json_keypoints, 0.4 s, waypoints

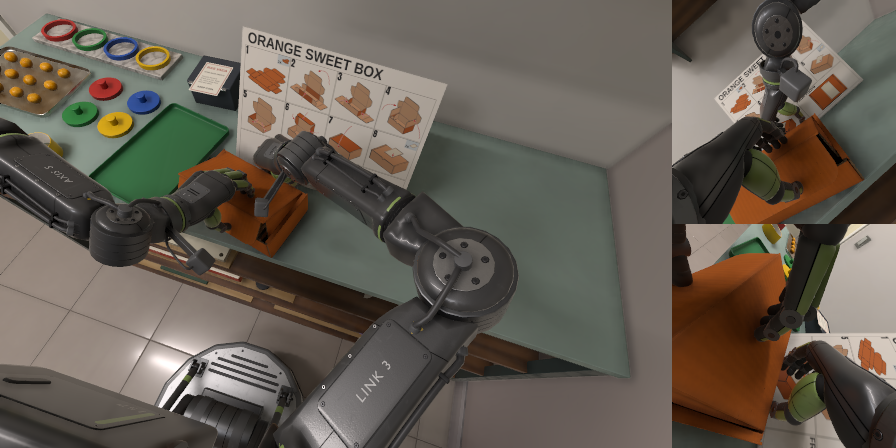R 561 -52 933, 30 -10 -95, 34 94 1, 49, tips 15 15 125, 21 79 126, 4 79 125, -12 79 122, -28 81 109. L 434 -12 976, 31 -8 -95, -92 23 -32, 61, tips 16 -8 124, 21 -85 125, 4 -84 125, -13 -84 122, -27 -87 109. Base. Camera 184 -249 1510, 46 7 -89, 28 -96 6
{"right": {"points": [525.6, -40.6, 1047.0, 549.6, -84.5, 932.6, 573.3, -19.6, 933.5], "thumb": [14.6, 14.9, 124.7], "index": [21.1, 79.2, 126.1], "middle": [3.9, 78.7, 125.3], "ring": [-12.3, 79.2, 121.7], "little": [-27.6, 81.0, 109.4]}, "left": {"points": [396.7, -1.8, 1089.6, 396.4, -2.2, 963.0, 470.8, -20.8, 988.7], "thumb": [15.9, -8.4, 124.3], "index": [21.1, -84.6, 125.2], "middle": [4.2, -84.1, 125.3], "ring": [-12.7, -84.3, 121.8], "little": [-27.3, -86.9, 109.3]}, "base": [0.0, 0.0, 0.000]}

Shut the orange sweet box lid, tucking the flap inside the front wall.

{"right": {"points": [525.5, -40.2, 1046.6, 549.9, -83.8, 932.2, 573.0, -19.1, 933.1], "thumb": [18.6, 15.8, 123.7], "index": [20.6, 78.4, 125.2], "middle": [3.9, 78.9, 125.3], "ring": [-12.3, 79.0, 121.7], "little": [-27.7, 81.4, 109.4]}, "left": {"points": [410.3, -5.1, 1095.2, 406.0, -4.0, 969.1, 478.8, -22.3, 990.6], "thumb": [13.9, -11.3, 124.3], "index": [21.0, -84.5, 125.2], "middle": [4.3, -83.6, 125.4], "ring": [-12.7, -84.0, 121.8], "little": [-27.4, -86.1, 109.3]}, "base": [-0.2, -0.5, 0.000]}
